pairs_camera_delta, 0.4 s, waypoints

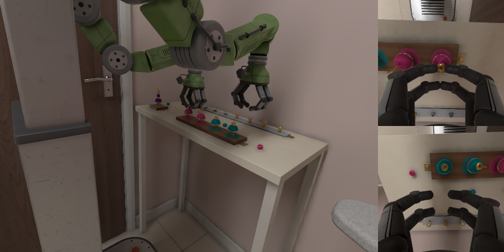R 210 -58 687, -7 94 32, -64 -29 71, 24, tips 19 -20 130, 18 20 131, -18 20 131, -18 -20 130. L 14 -76 854, -7 94 32, -65 -29 71, 11, tips 18 14 130, 18 -14 131, -18 -8 131, -18 6 131. Base. Camera 257, 7 -94 -32

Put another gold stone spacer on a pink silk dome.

R: position x=-1 y=+0 z=+0 rotation rx=-0.2 ry=+0.1 rz=-0.1 grip=-1 thumb thumb_x=+0 thumb_y=+0 thumb_z=+0 index index_x=+0 index_y=+0 index_z=+0 middle middle_x=+0 middle_y=+0 middle_z=+0 ring ring_x=+0 ring_y=+0 ring_z=+0 | L: position x=-1 y=+3 z=+1 rotation rx=+0.1 ry=-0.7 rz=+0.0 grip=-2 thumb thumb_x=+0 thumb_y=+0 thumb_z=+0 index index_x=+0 index_y=+1 index_z=+0 middle middle_x=+0 middle_y=+2 middle_z=-1 ring ring_x=+0 ring_y=-2 ring_z=-1 | base forward=+0 left=+0 turn_left=+0.0
